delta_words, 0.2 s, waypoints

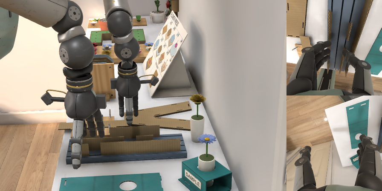R -155 546 1003, 0 100 0, 15 0 99, 126, tips 0 -75 145, 23 74 147, 0 74 147, -23 74 147. L -65 650 1392, -2 99 12, 6 12 -99, 31, tips 0 30 145, 23 -16 147, 0 -18 147, -23 -18 147. Camera 771, -1 39 92, 100 3 0

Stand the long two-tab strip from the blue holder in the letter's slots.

R tipaway 0 L right 35 down 9 near 41 tipnear 3 cw 1 close 15t500488498i500506498m500506498r500507499
